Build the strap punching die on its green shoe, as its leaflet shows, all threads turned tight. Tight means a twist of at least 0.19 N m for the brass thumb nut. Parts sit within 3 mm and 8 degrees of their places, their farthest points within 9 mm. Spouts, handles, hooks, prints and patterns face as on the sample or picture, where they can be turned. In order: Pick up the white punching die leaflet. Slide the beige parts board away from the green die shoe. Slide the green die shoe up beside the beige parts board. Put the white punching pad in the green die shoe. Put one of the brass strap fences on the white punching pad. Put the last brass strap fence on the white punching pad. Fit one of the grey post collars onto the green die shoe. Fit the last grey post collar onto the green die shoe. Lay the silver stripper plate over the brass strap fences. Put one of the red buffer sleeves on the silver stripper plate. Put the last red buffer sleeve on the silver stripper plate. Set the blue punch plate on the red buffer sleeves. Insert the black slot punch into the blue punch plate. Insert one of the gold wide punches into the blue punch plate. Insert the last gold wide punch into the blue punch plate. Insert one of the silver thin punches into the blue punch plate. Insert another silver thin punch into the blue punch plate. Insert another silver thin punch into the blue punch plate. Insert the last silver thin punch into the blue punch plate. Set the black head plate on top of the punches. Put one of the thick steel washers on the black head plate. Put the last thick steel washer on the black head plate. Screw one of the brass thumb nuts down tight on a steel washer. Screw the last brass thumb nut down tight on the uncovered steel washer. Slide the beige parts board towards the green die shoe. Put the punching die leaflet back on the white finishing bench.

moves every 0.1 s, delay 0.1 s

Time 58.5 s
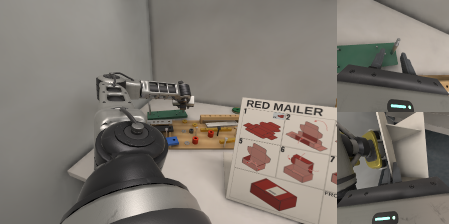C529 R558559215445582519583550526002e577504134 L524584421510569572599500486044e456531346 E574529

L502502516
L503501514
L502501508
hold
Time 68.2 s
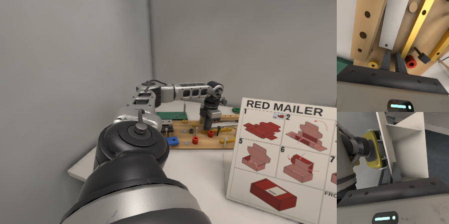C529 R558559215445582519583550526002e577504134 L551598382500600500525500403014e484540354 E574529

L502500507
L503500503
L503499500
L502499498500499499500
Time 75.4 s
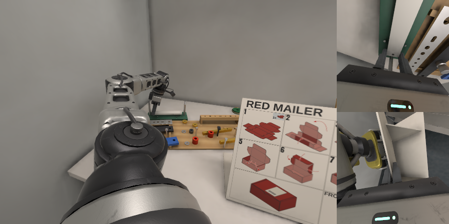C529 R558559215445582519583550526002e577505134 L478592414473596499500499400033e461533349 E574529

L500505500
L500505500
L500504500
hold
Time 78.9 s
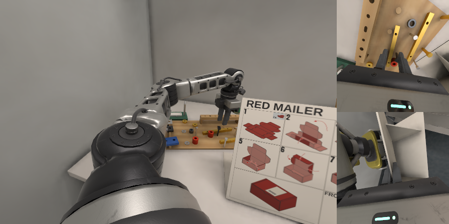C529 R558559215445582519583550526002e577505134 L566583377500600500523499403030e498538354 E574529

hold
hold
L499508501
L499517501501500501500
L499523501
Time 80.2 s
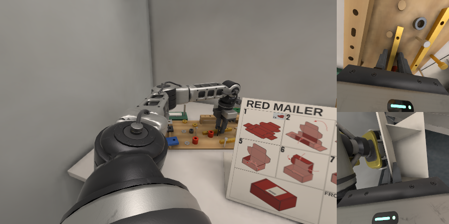C529 R558559215445582519583550526002e577505134 L566596377500600500523500403028e498541354 E574529

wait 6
L500499500
hold
hold
L500484500
L499469501
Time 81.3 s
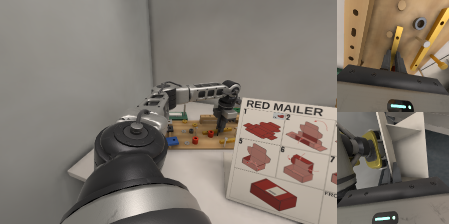C529 R558559215445582519583550526002e577504134 L566595377499600500523500403013e498541354 E574529

L491461506
L482461512500501500500
L471466520500503500500
L463472526500504500500
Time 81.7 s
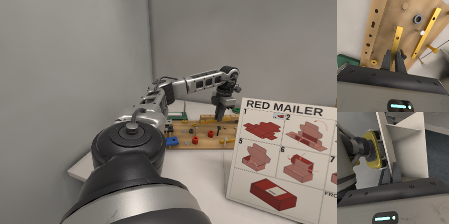C529 R558559215445582519583550526002e577504134 L561579381500600500522500402013e496538354 E574529

L457478530499504500500
L456480531499504500500
L456481530500505500500
L457482530501505500500
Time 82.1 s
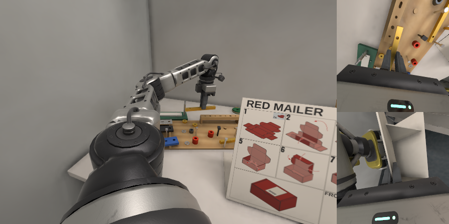C529 R558559215445582519583550526002e577505134 L542570394500600500516499401013e486535354 E574529

L457482530501504501500
L456482530500504501500
L456481531500504500500
L457482531500504500500
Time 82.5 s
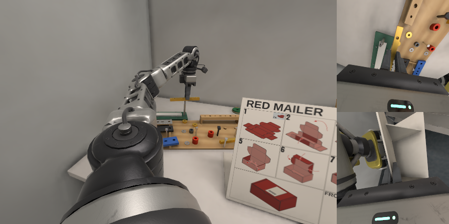C529 R558559215445582519583550526002e577505134 L523563406500600500509500400013e481533354 E574529

L457488531501505500500
L458497529501505501500
L468518522500503501500
L482538513
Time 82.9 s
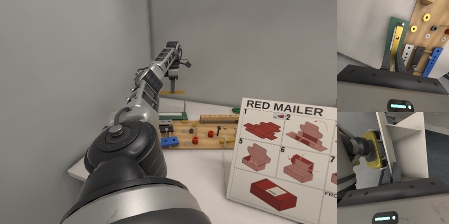C529 R558559215445582519583550526002e577505134 L505560419500600500502500400013e484530354 E574529

L492550507
L497550502
L500539499
L500526499
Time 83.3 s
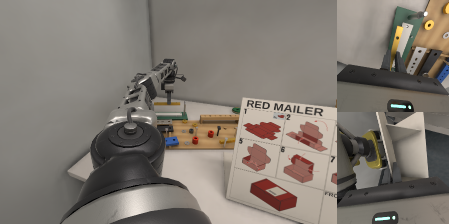C529 R558559215445582519583550526002e577505134 L501581421500600500502500400013e479534354 E574529

L500512499
L500503499
hold
hold
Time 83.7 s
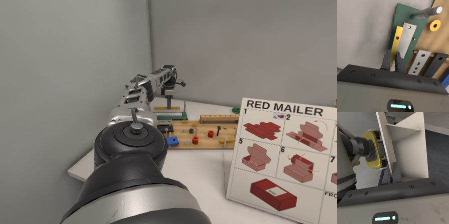C529 R558559215445582519583550526002e577505134 L501586421500600500502500400013e477536353 E574529

L500504500
L500510499501501500500
L500511499
L500507500
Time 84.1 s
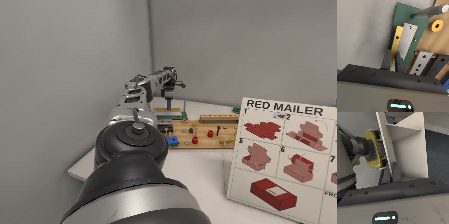C529 R558559215445582519583550526002e577504134 L501589421500600501501501400013e476536353 E574529

L500506500
L500507500
L500507500
L500506500
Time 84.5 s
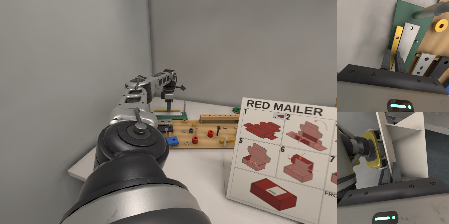C529 R558559215445582519583550526002e577505134 L501592421500600501501501400013e476536353 E574529

L500505500
hold
L500503500
L500500500
L500499500
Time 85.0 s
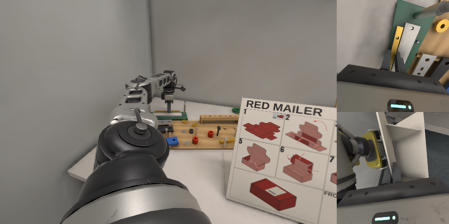C529 R558559215445582519583550526002e577505134 L501593421500600501501501400013e476537353 E574529

hold
hold
L500500500500500500513
hold
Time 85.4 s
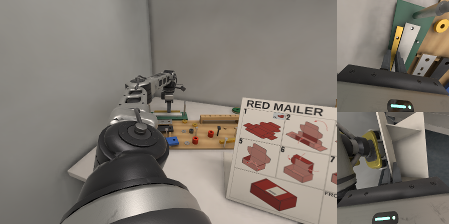C529 R558559215445582519583550526002e577505134 L501593421500600500501500400014e476537353 E574529

hold
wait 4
L500485500
L500469500
L501455499
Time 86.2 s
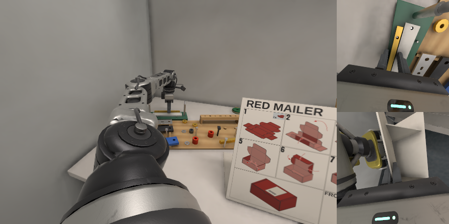C529 R558559215445582519583550526002e577505134 L502590421500600500501500400026e476536353 E574529

L504450497
L516457487500499501500
L529470476500498501500
L538484469500497500500
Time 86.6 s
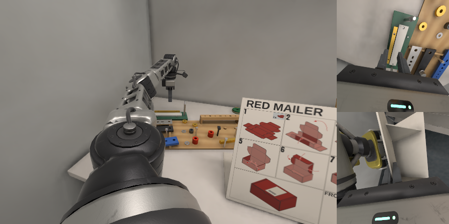C529 R558559215445582519583550526002e577505134 L505571419500600501502501400026e478534354 E574529

L542495465499496500500
L543502464499496500500
L544505464499497500495
L544506464499497500500
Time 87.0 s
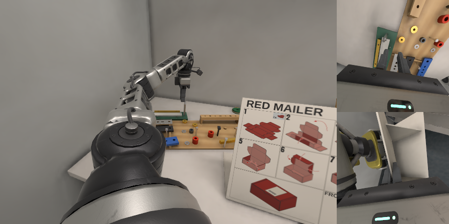C529 R558559215445582519583550526002e577505134 L522567405499600501507501400026e476534353 E574529

L544507464500497500500
L544508464500497499500
L543508464499497499500
L543509465499497500500
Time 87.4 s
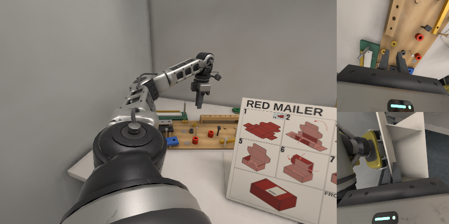C529 R558559215445582519583550526002e577505134 L541570390499600501511501401021e482536354 E574529

L543511465500497500500e527503501
L542512466500497500500
L542512466500496499500
L542515466500496499500
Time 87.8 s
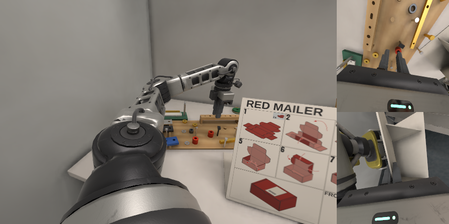C529 R558559215445582519583550526002e577504134 L560574375499600501516501401021e493538354 E574529

L540516468500497500500
L530517475499498500500
L520516484
L509510493
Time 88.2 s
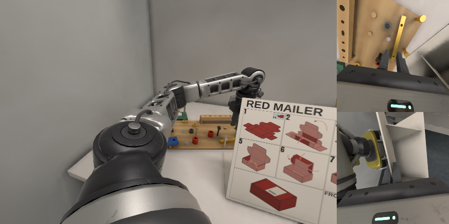C529 R558559215445582519583550526002e577505134 L576581362499600500520500402021e506541352 E574529

hold
L500500500
hold
hold
L500504502
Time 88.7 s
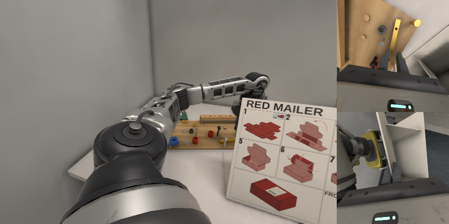C529 R558559215445582519583550526002e577505134 L579584360500600500521500402021e508542352 E574529

L501511503500499500500
L500520502
L500525500
L500522500
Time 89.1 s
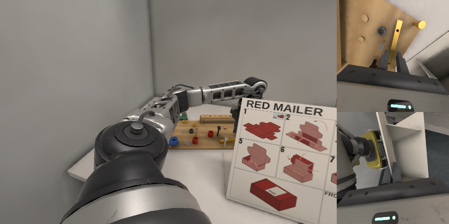C529 R558559215445582519583550526002e577505134 L579590361500600500521500402021e508543351 E574529

L500516501
L500508500
L499503500
hold
